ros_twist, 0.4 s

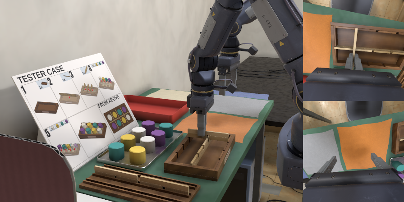R 412 -170 129, 0 0 -100, 0 100 0, 110. L 400 103 55, -1 0 -100, -15 99 0, 5. Base. Camera -7 1102 472, 48 -83 -28, -87 -50 -2

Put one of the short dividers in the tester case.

right_twist: {linear: {x: 0.000, y: 0.000, z: 0.000}, angular: {x: 0.00, y: 0.00, z: 0.00}}
right_gripper: {position: 0.110}
left_twist: {linear: {x: -0.003, y: 0.002, z: -0.002}, angular: {x: 0.00, y: 0.00, z: -0.02}}
left_gripper: {position: 0.000}
cmd_vel: {linear: {x: 0.000, y: 0.000}, angular: {z: 0.000}}
